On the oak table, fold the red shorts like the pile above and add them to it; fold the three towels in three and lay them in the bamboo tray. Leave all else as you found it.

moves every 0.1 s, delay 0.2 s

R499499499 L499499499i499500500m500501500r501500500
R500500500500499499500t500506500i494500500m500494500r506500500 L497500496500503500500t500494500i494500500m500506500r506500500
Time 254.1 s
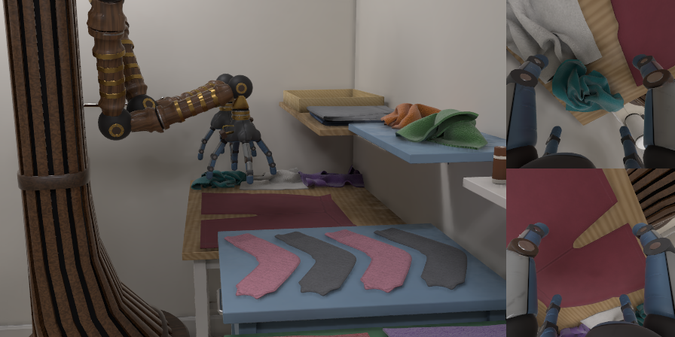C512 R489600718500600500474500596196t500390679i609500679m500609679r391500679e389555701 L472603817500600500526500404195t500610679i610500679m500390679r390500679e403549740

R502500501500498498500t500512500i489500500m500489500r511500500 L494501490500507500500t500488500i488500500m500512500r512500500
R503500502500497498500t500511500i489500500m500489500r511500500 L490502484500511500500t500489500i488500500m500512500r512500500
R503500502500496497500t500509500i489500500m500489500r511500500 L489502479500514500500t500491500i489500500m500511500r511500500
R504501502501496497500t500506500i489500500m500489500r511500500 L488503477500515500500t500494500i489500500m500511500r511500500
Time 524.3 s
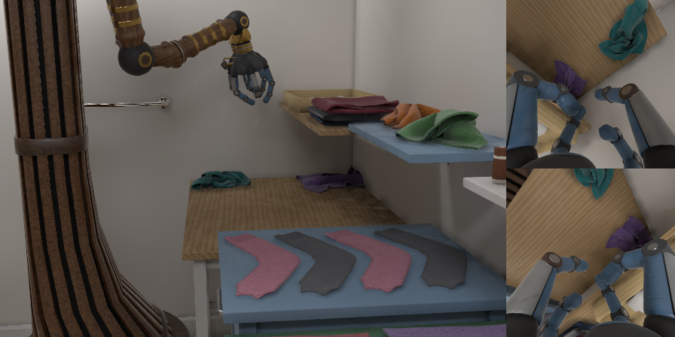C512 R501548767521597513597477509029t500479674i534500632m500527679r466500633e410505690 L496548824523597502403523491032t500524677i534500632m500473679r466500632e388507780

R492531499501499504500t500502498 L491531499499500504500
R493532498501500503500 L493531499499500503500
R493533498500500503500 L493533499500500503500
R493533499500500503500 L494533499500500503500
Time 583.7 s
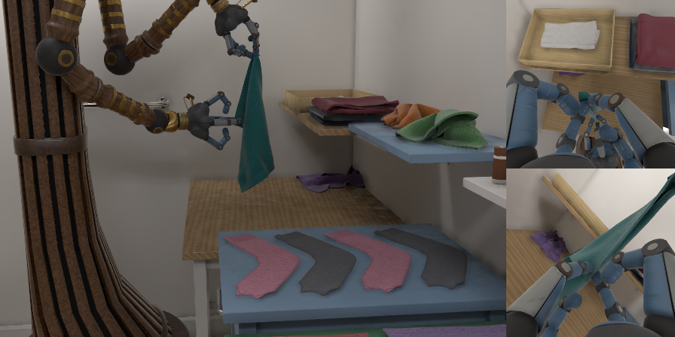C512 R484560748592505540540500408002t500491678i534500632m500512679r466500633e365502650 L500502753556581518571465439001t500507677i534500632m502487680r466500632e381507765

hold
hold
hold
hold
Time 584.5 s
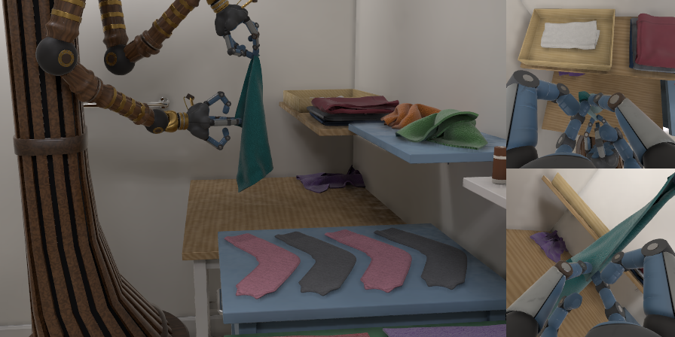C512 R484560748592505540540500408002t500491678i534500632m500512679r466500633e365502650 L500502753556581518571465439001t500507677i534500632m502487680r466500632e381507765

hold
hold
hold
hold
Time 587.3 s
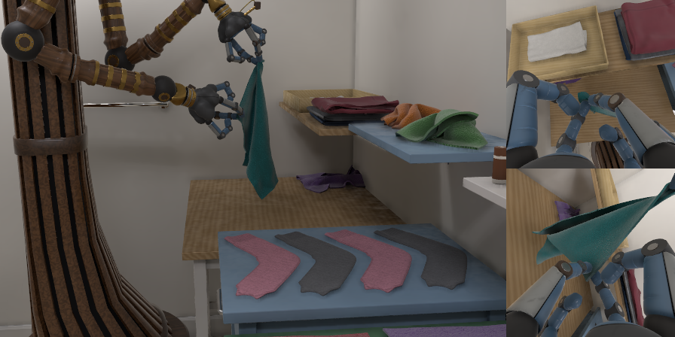C512 R487552725578538550562462432002t500490678i534500632m499512679r466500633e343491647 L503508759559581504551466421001t500507677i534500632m501487680r466500632e378508779

R508486488489494502500 L501504505500506500500
R509486488489495502500 L501504505500507500500
R510486488488495502500 L501503505501507500500
R510485489488495502500 L502503505501506500500
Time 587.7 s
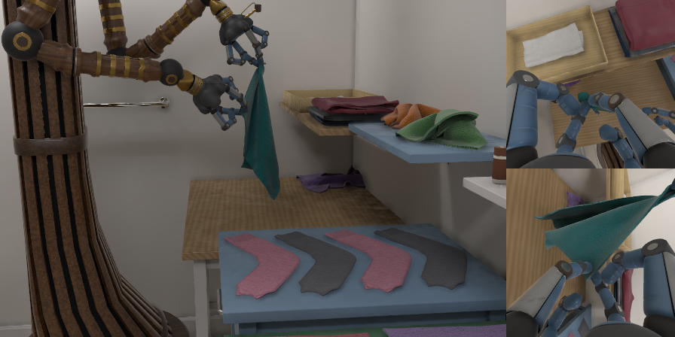C512 R490547719572549549569453445002t500490678i534500632m499512679r466500633e344492651 L504510761559581499544467416001t500507677i534500632m500487680r466500632e377508782

R510484491489495502500 L502503505500506500500
R511484491489495502500 L501503505500506499500
R511485492489495502500 L501503505500506499500
R512484493489495502500 L501504505500505500500
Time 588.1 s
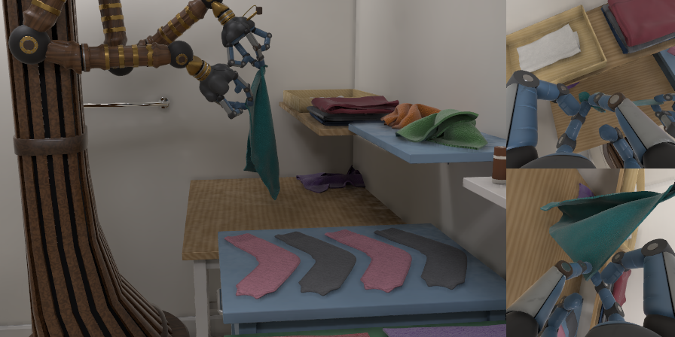C512 R495541715567559545574446460002t500490678i534500632m498512679r466500633e349496653 L506512763558581494535468412001t500508677i534500632m500487680r466500632e376508784

R512483494489495502500 L501504505501505500500
R512483495489495502500 L501503505501505500500
R512483495490495502500 L501503504500506500500
R513484496490495502500 L501503504500505500500
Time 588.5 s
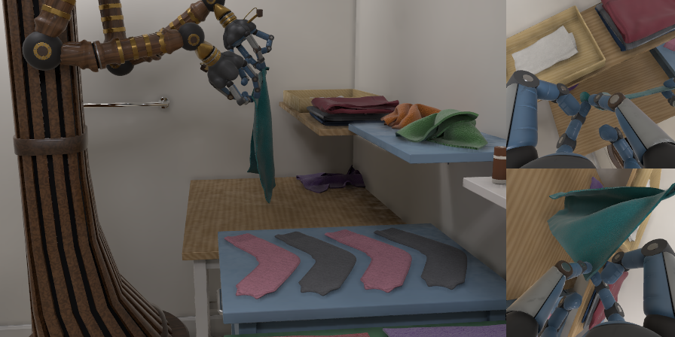C512 R500534711562568539578443475002t500490678i534500632m498512679r466500633e359500654 L507514765558581490528469409001t500508677i534500632m500487680r466500632e376508784

R513484498490496502500 L501502505501505500500
R512484499491496502500 L500502505501505500500
R511485499492496502500 L500502504500504500500
R510485499492497502500 L500502504500504500500
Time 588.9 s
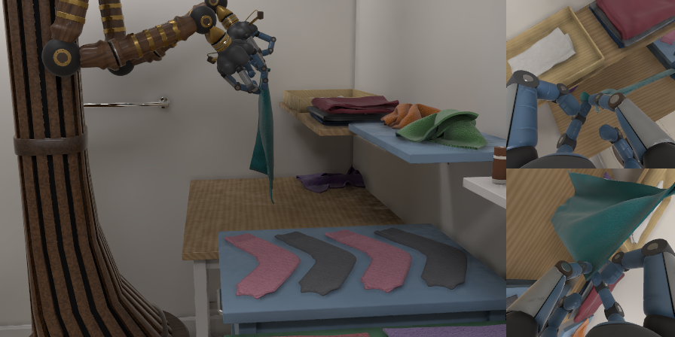C512 R506528710557575533581443489002t500490678i534500632m498512679r466500633e372504656 L508515767557581486520470407001t500508677i534500632m500488680r466500632e377508784

R510486500492497501500 L500502502500504500500
R509487502493496501500 L500502503501503500500
R508488502494497502500 L500502503501503500500
R507489502494498501500 L500501502500503500500
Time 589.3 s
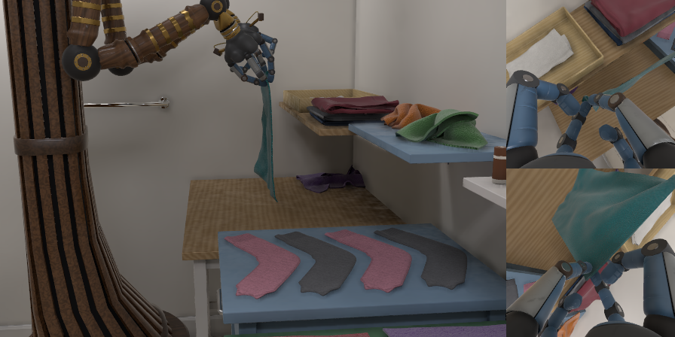C512 R511522709554580527583444501002t500490678i534500632m498512679r466500633e383507659 L508517768556581483515470406001t500508677i534500632m500488679r466500632e377508783

R506490502495498501500 L500501502500503500500
R503494501
hold
hold
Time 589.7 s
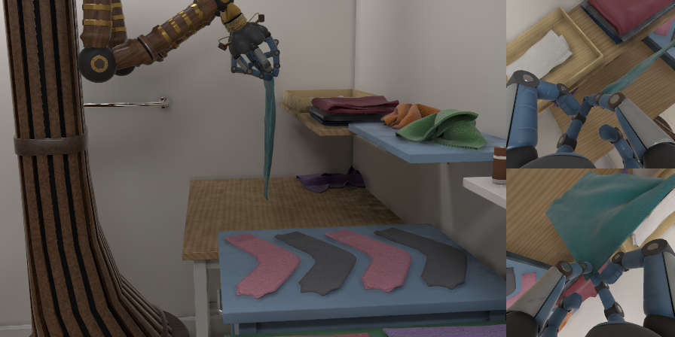C512 R514518710552582523583445508002t500490678i534500632m498512679r466500633e391508661 L509518769555581481511470405001t500508677i534500632m499488679r466500632e378508782

hold
hold
R499499500
hold
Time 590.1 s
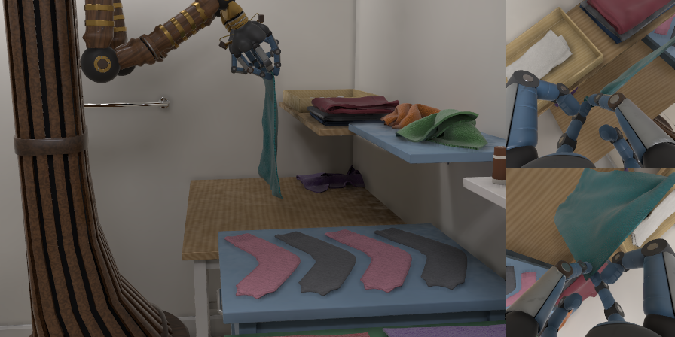C512 R514518710552583523584446508002t500490678i534500632m498512679r466500633e391508661 L509517769555581481511470405001t500508677i534500632m499488679r466500632e378508782

hold
hold
hold
hold
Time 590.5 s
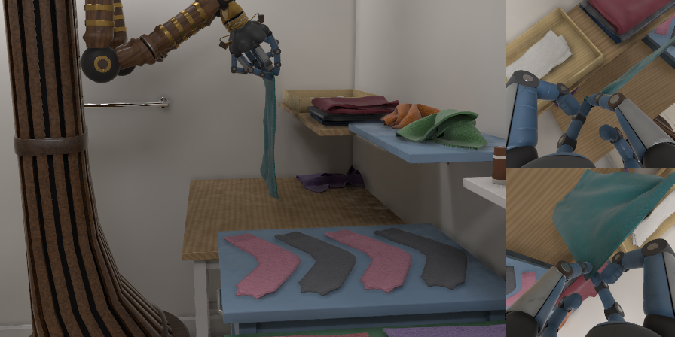C512 R514518710552583523584446508002t500490678i534500632m498512679r466500633e391508661 L509518769555582481511470405001t500508677i534500632m499488679r466500632e378508782

hold
hold
hold
hold
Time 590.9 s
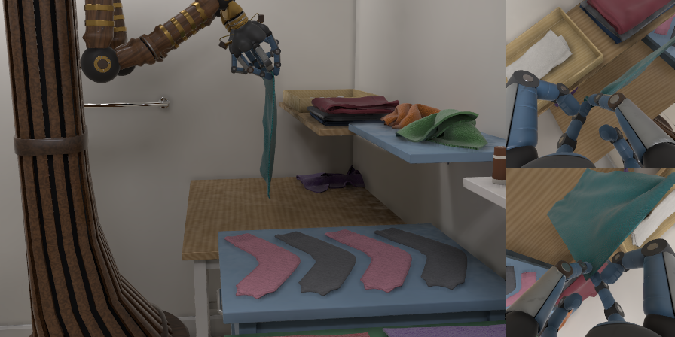C512 R514518710552583523584446508002t500490678i534500632m498512679r466500633e391508661 L509518769555581481511470405001t500508677i534500632m499488679r466500632e378508782

hold
hold
hold
hold
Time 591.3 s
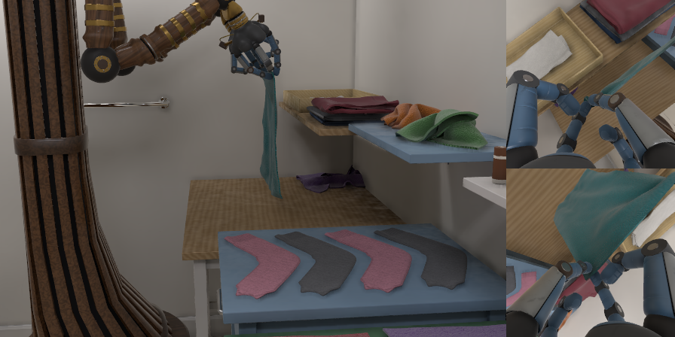C512 R514518710552583523584446508002t500490678i534500632m498512679r466500633e391508661 L509518769555582481511470405001t500508677i534500632m499488679r466500632e378508782

hold
hold
hold
hold
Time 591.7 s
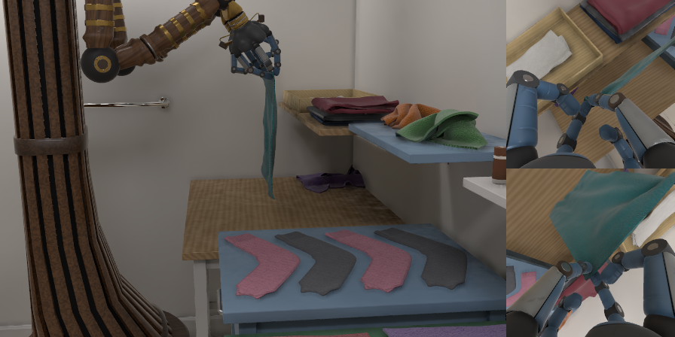C512 R514518710552583523584446508002t500490678i534500632m498512679r466500633e391508661 L509518769555581481511470405001t500508677i534500632m499488679r466500632e378508782

hold
hold
hold
hold
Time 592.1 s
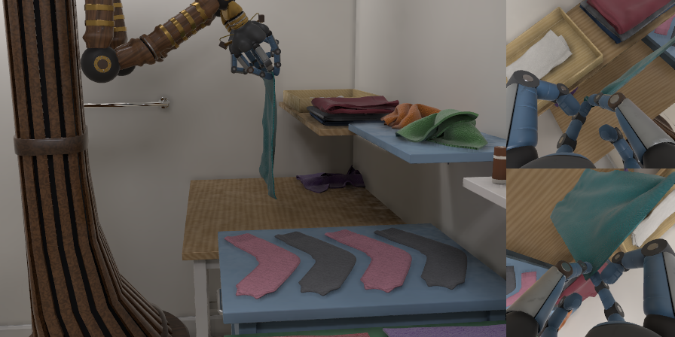C512 R514518710552583523584446508002t500490678i534500632m498512679r466500633e391508661 L509518769555581481511470405001t500508677i534500632m499488679r466500632e378508782

hold
hold
hold
hold
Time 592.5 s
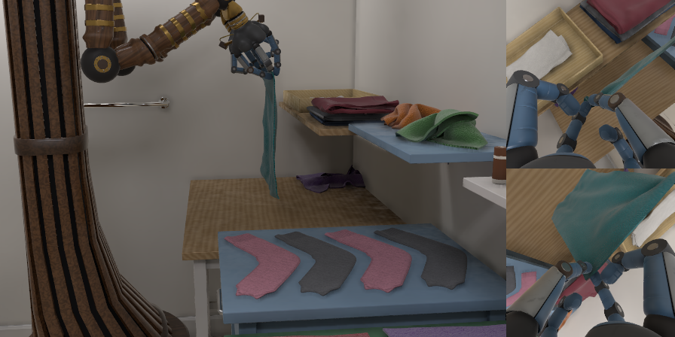C512 R514518710552583523584446508002t500490678i534500632m498512679r466500633e391508661 L509518769555581481511470405001t500508677i534500632m499488679r466500632e378508782

hold
hold
hold
hold
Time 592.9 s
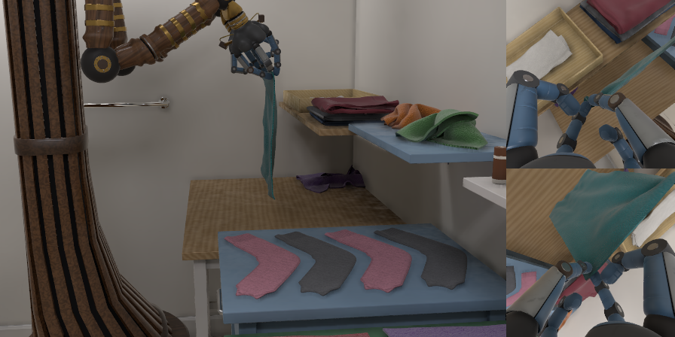C512 R514518710552583523584446508002t500490678i534500632m498512679r466500633e391508661 L509518769555581481511470405001t500508677i534500632m499488679r466500632e378508782

hold
hold
hold
hold
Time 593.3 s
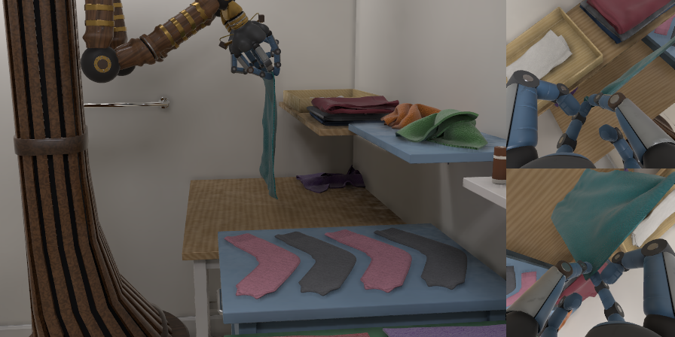C512 R514518710552583523584446508002t500490678i534500632m498512679r466500633e391508661 L509518769555581481511470405001t500508677i534500632m499488679r466500632e378508782

hold
hold
hold
hold
L499500500
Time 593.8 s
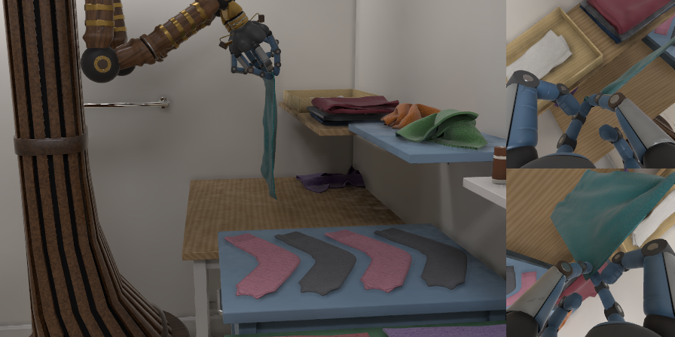C512 R514518710552583523584446508002t500490678i534500632m498512679r466500633e391508661 L509518769555581481511470405001t500508677i534500632m499488679r466500632e378508782

R501502500499500499500 L501503500500500499500
R504506500 L504506501500500498500
R508511501500500498500 L507510501500500498500
R511514502 L510513501500500498500
R512516501501500498500 L512516501500500498500
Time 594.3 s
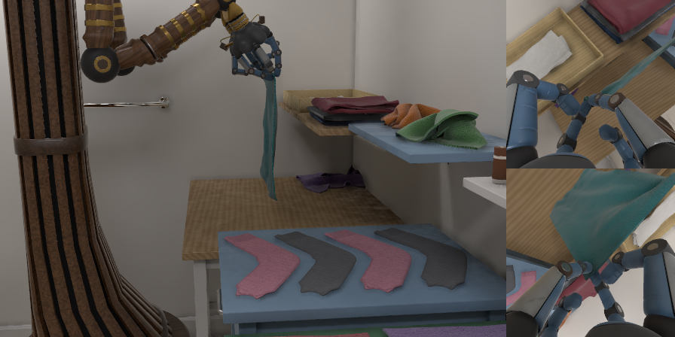C512 R516520710552582522583445508002t500490678i534500632m498512679r466500633e391508661 L511520769556581481510470405001t500508677i534500632m499488679r466500632e377508782

R512517500 L512517501501500498500
R512518500500500499500 L512517501
R512518501 L512517502
R510519501 L510519502
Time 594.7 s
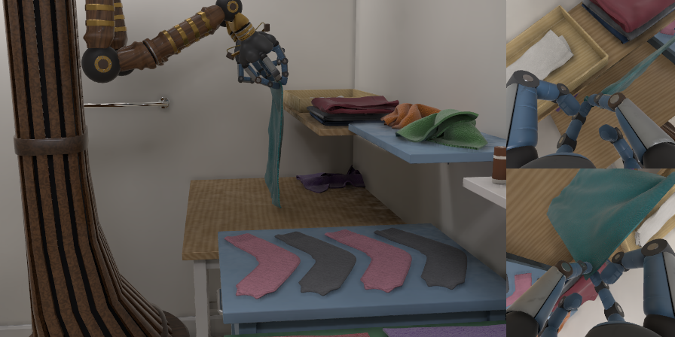C512 R522527711554581523582443508002t500490678i534500632m498512679r466500633e393508662 L517527770557580481510471405001t500508677i534500632m499488679r466500632e379508780

R506519501 L507519501
R500518500 L500518500500500500500
R493517499500500501500 L493517500500500501500
R487517499500500502500 L487518499500500502500
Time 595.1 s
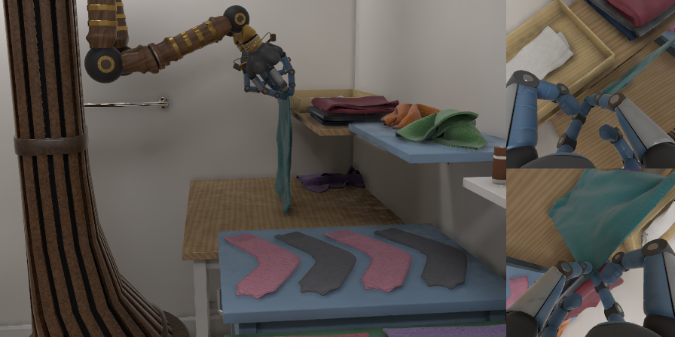C512 R526535711554581522582443508002t500490678i534500632m498512679r466500633e394508662 L521535770557580481510471405001t500508677i534500632m499488679r466500632e380508777

R484517499500500503500 L484517499499500502500
R482517499500500503500 L482517498499500503500e489499524
R480517498499500504500 L480518499499500505500e491498523
R477518497499500505500 L477518498499500506500e491498522
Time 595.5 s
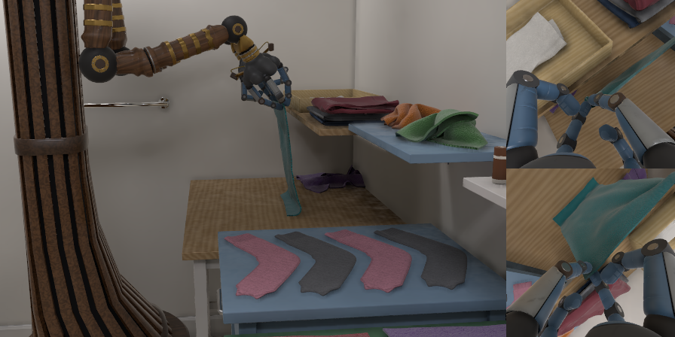C512 R521544711551583522584446508002t500490678i534500632m498512679r466500633e388508660 L516544770555581481511470405001t500508677i534500632m499488679r466500632e374508788

R475519497499500506500 L475519497499500506500e489498522
R471520497500500507500 L471520497499500507500e488497523
R468521497500500507500 L468521497499501507500e487496524
R466523496499500507500 L466522496499501507500e486495523
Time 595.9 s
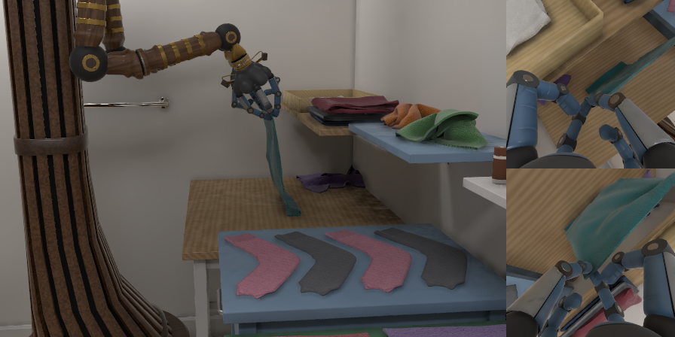C512 R511553710545587521588453508002t500490678i534500632m498512679r466500633e382507658 L506553769548586480514471405001t500508677i534500632m499488679r466500632e369506800

R466523496499499507500 L466523496499500507500e487495521
R468523496499499507500 L468524496499500507500e489495517
R470524496499500507500 L471523497499500507500e491496513
R472523497499500507500t500506497 L473523497499500507500e492496510
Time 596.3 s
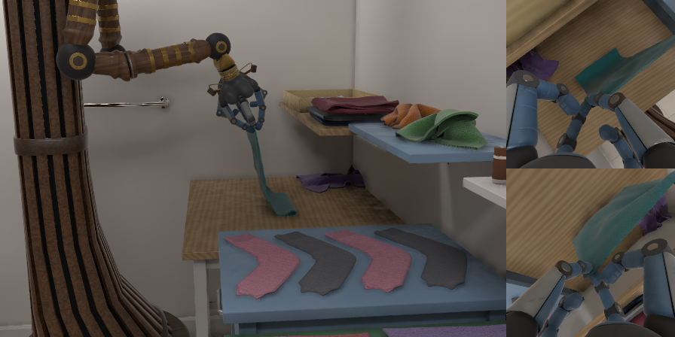C512 R498562709536591521592461509002t500490678i534500632m498512679r466500633e375505656 L493562767540589480516471406001t500508677i534500632m500488679r466500632e364505808

R473523497500500506500 L473523497499501507500e492496509
R473523497500500506500 L473523496499501506500e493496509
R473523496499500506500 L473523497500500506500e493497508
R474523497499500505500 L474523497500500506500e494497507
